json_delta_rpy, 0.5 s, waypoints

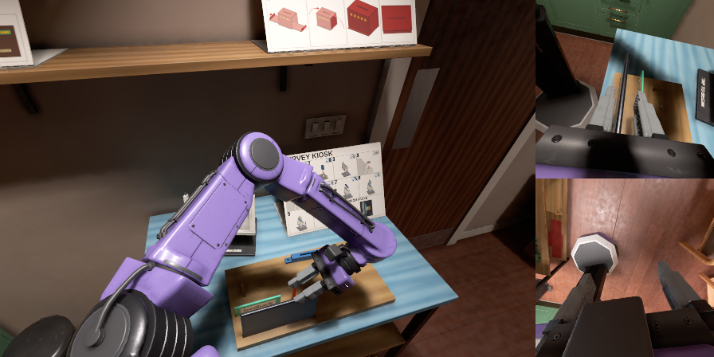R 344 -396 392, 0 0 -100, 0 -100 0, 94. L 369 257 174, -74 35 -57, 43 90 0, 29. Base. Head 49 37. Camera 107 65 745, 52 60 -60, 75 -66 0

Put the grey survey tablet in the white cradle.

{"right": {"position": {"x": -0.1, "y": 0.4, "z": 0.1}}, "left": {"position": {"x": -37.0, "y": 16.4, "z": -30.7}}}
